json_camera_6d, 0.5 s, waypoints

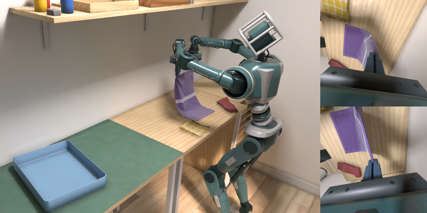R 230 -274 2248, -7 91 41, -79 -30 53, 3. L 118 -220 2110, -5 91 41, -79 -29 54, 4. Base. Camera 1723, 6 -91 -41
{"right": {"position": [0.230, -0.274, 2.248], "rotation": [-0.604, 0.291, -0.742, -0.794, -0.302, 0.528], "gripper": 0.003}, "left": {"position": [0.118, -0.220, 2.110], "rotation": [-0.607, 0.300, -0.736, -0.793, -0.287, 0.537], "gripper": 0.004}, "base": [0.000, 0.000, 0.000]}

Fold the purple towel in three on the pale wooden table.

{"right": {"position": [0.284, -0.221, 2.219], "rotation": [-0.617, 0.286, -0.733, -0.784, -0.308, 0.539], "gripper": 0.000}, "left": {"position": [0.169, -0.170, 2.083], "rotation": [-0.617, 0.288, -0.733, -0.785, -0.292, 0.546], "gripper": 0.000}, "base": [0.000, 0.000, 0.000]}
